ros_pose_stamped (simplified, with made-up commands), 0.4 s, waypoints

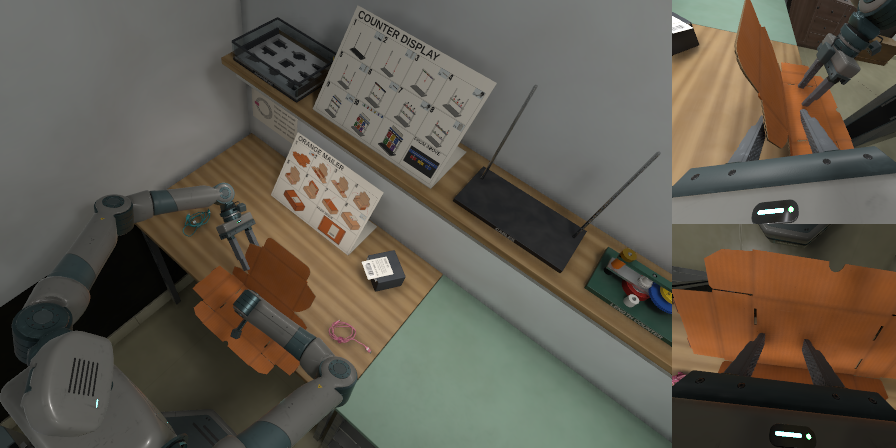R 532 43 837, 21 0 -98, 0 100 0, 70. L 642 203 933, -22 -77 -60, -94 0 34, 60. Base. Camera 145 -397 2308, 49 30 -82, 64 -76 11
right_pose: {position: {x: 0.5322, y: 0.0431, z: 0.8368}, orientation: {x: -0.002, y: 0.995, z: -0.001, w: 0.103}}
right_gripper: {position: 0.0697}
left_pose: {position: {x: 0.6424, y: 0.2029, z: 0.9335}, orientation: {x: 0.684, y: -0.578, z: 0.184, w: 0.405}}
left_gripper: {position: 0.0602}
base: {forward: 0.0000, left: 0.0000, turn_left: 0.000}

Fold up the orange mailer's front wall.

right_pose: {position: {x: 0.5322, y: 0.0419, z: 0.8248}, orientation: {x: 0.000, y: 0.995, z: -0.008, w: 0.102}}
right_gripper: {position: 0.0700}
left_pose: {position: {x: 0.6527, y: 0.2190, z: 0.9438}, orientation: {x: 0.686, y: -0.572, z: 0.175, w: 0.415}}
